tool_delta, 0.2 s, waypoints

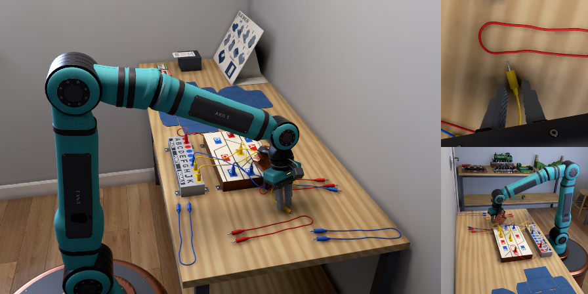R 196 782 1000, 11 98 -15, -80 0 -60, 22. Camera 1604, 0 51 86, 100 -1 0

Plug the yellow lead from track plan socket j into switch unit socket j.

R500500509
